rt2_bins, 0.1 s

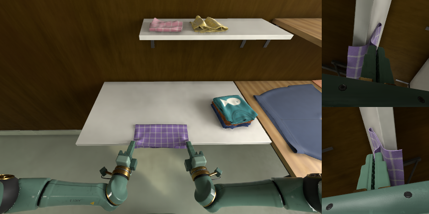R 425 -131 781, 97 15 -19, -19 0 -98, 2. L 428 133 780, 97 -14 -19, 19 -1 98, 2. Base. Head 0 48. Camera 155 0 1346, 67 0 -74, 0 -100 0

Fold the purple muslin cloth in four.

0 127 128 127 128 126 128 255 127 129 127 128 126 128 245 128 128 128 128 128
